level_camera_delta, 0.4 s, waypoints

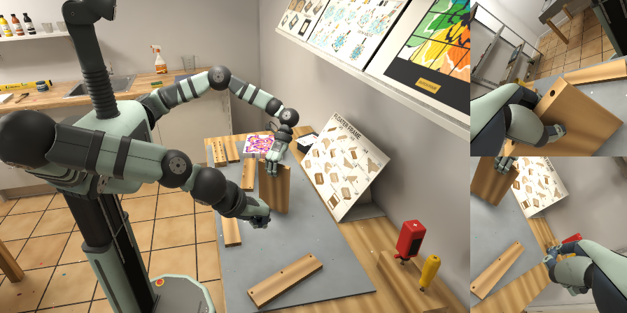R 9 501 486, 0 100 0, 88 0 47, 0, tips 28 65 80, 24 89 104, 5 34 54, -8 32 50. L 96 615 878, -1 100 0, 57 0 82, 13, tips 13 -26 105, 18 -51 106, 3 -52 105, -11 -51 102. Base. Camera 816, -3 53 85, 100 7 0

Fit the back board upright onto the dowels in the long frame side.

R499500500t500500500i501503498m500500500r500499500 L501388500500500500487t501483494i499510497m500504499r500502499 B500500500
